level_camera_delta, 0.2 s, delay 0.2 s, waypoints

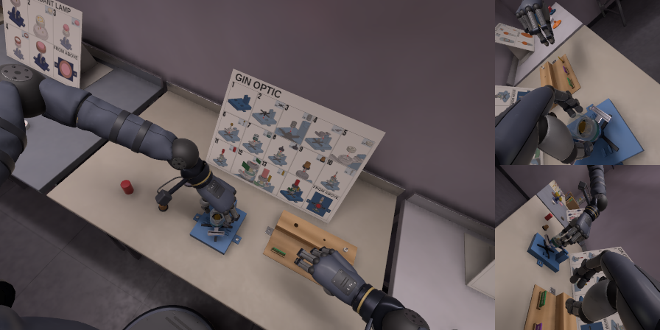R 218 615 145, -14 87 46, -74 -40 53, 24, tips 15 27 124, 24 66 126, 6 66 126, -10 40 66, -21 39 60. L -6 662 283, 0 100 1, -89 -1 45, 48, tips 15 -15 125, 23 -78 126, 6 -78 125, -10 -41 63, -22 -40 57. Camera 1647, 10 82 57, 99 -12 0

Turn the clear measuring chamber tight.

R500500500500501501499t500500500i500499500m499500500r500500500l500500499 L500500499499452500499t500500500i500500500m500500500r500500503l500500502
